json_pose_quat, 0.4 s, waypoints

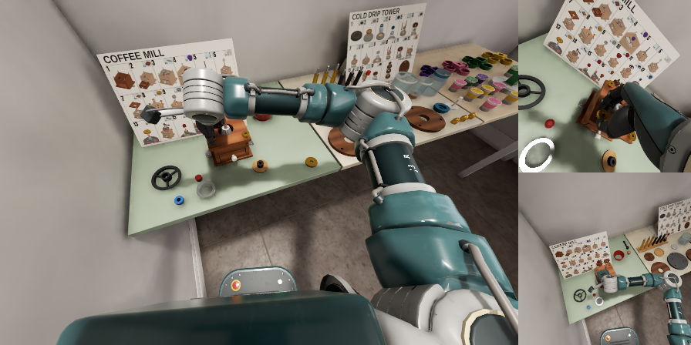R 499 114 133, -1 1 -100, 97 26 -1, 16, tips 14 31 124, 23 62 125, 6 62 125, -10 43 56, -22 42 51. Base. Camera 123 -6 511, 54 -4 -84, -7 -100 0
{"arm": {"position": [0.499, 0.114, 0.133], "rotation": [0.006, -0.608, -0.794, 0.001], "gripper": 0.016, "thumb": [0.014, 0.031, 0.124], "index": [0.023, 0.062, 0.125], "middle": [0.006, 0.062, 0.125], "ring": [-0.010, 0.043, 0.056], "little": [-0.022, 0.042, 0.051]}, "base": [0.000, 0.000, 0.000]}

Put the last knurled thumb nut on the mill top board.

{"arm": {"position": [0.499, 0.115, 0.130], "gripper": 0.002, "thumb": [0.016, 0.048, 0.119], "index": [0.022, 0.053, 0.122], "middle": [0.005, 0.055, 0.122]}}
